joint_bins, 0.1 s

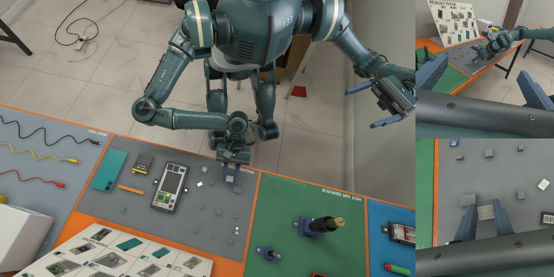R joints 63 42 -75 118 -149 95 87, 499 -187 39, 59 -20 -78, -32 -95 0, 25. L joints 26 47 1 108 -55 76 -49, 425 201 260, 13 -98 -12, -99 -13 -3, 110. Torso joints 293. Base. Camera 701 -282 797, -44 5 -90, 17 98 -2

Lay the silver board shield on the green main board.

127 141 132 129 131 120 123 50 128 128 128 128 128 128 128 255 128 128 128 128
